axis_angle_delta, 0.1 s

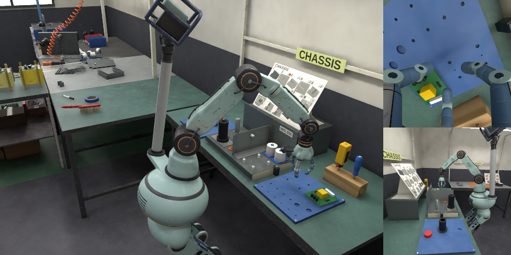R 444 -233 104, 1 2 -100, 88 47 1, 51, tips 0 -33 146, 29 17 147, -29 17 147. Base. Camera -565 -1111 961, 40 80 -45, 90 -45 0

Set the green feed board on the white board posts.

position: 2.9 -4.8 -0.5; rotation: -0.49 -0.04 -0.87 1.2; gripper: 5.1; thumb: 0.0 0.0 0.0; index: 0.0 0.0 0.0; middle: 0.0 0.0 0.0
base: 0.0 0.0 0.0
